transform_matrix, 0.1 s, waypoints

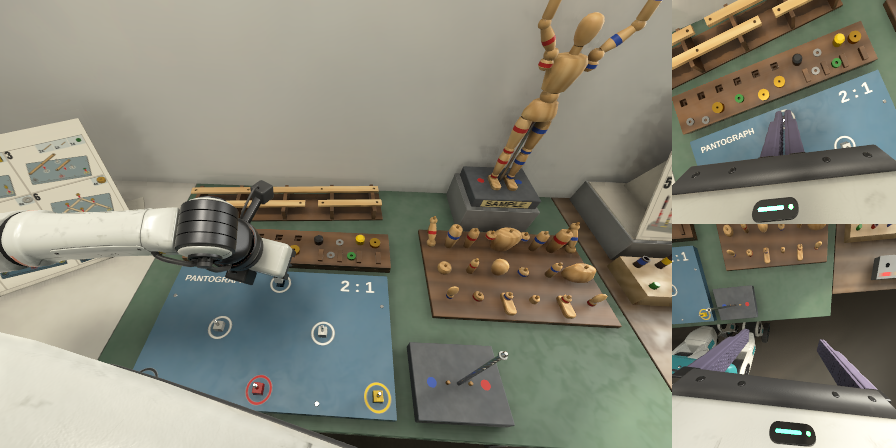R 280 -342 300, 0 0 -100, 0 -100 0, 128. L 394 217 79, 38 0 -93, 0 -100 0, 5. Base. Head 16 50. Camera 144 21 566, 62 18 -76, 28 -96 0
right matrix: 1.000 0.000 0.000 0.280 0.000 -1.000 0.000 -0.342 0.000 0.000 -1.000 0.300; gripper: 0.128
left matrix: 0.927 -0.004 0.376 0.394 -0.004 -1.000 0.000 0.217 0.376 -0.002 -0.927 0.079; gripper: 0.005
base: 0.000 0.000 0.000
head: 0.281 0.868

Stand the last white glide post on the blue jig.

right matrix: 1.000 0.000 0.000 0.280 0.000 -1.000 0.000 -0.341 0.000 0.000 -1.000 0.300
left matrix: 0.926 -0.013 0.377 0.394 -0.012 -1.000 -0.003 0.217 0.377 -0.002 -0.926 0.062; gripper: 0.000
head: 0.274 0.864
